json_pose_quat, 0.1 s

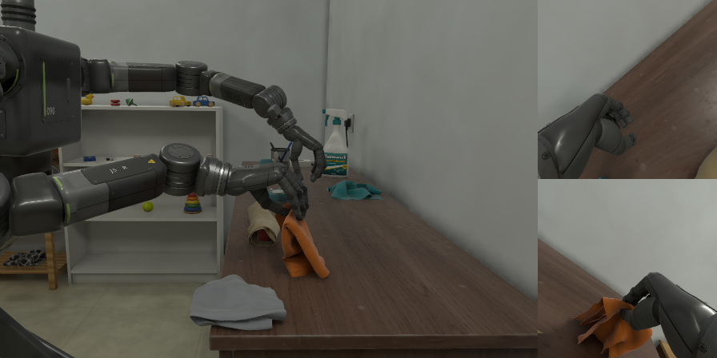R 594 -236 907, 65 2 -76, 76 2 65, 0, tips 14 39 123, 21 52 126, 4 52 125, -12 47 122, -27 49 109. L 657 139 904, -1 -5 -100, -99 10 0, 18, tips 15 -30 124, 21 -64 125, 4 -64 125, -12 -64 121, -28 -65 109. Base. Camera 518 -992 1108, 3 98 -18, 100 -3 1
{"right": {"position": [0.594, -0.236, 0.907], "rotation": [0.241, 0.652, 0.673, 0.251], "gripper": 0.000, "thumb": [0.014, 0.039, 0.123], "index": [0.021, 0.052, 0.126], "middle": [0.004, 0.052, 0.125], "ring": [-0.012, 0.047, 0.122], "little": [-0.027, 0.049, 0.109]}, "left": {"position": [0.657, 0.139, 0.904], "rotation": [0.021, 0.669, -0.743, 0.016], "gripper": 0.018, "thumb": [0.015, -0.030, 0.124], "index": [0.021, -0.064, 0.125], "middle": [0.004, -0.064, 0.125], "ring": [-0.012, -0.064, 0.121], "little": [-0.028, -0.065, 0.109]}, "base": [0.000, 0.000, 0.000]}

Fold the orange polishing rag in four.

{"right": {"position": [0.580, -0.235, 0.895], "rotation": [0.263, 0.643, 0.666, 0.271], "thumb": [0.017, 0.056, 0.116], "index": [0.020, 0.039, 0.121], "middle": [0.005, 0.047, 0.123], "little": [-0.027, 0.050, 0.109]}, "left": {"position": [0.657, 0.138, 0.904], "index": [0.021, -0.064, 0.126], "middle": [0.004, -0.064, 0.126]}}
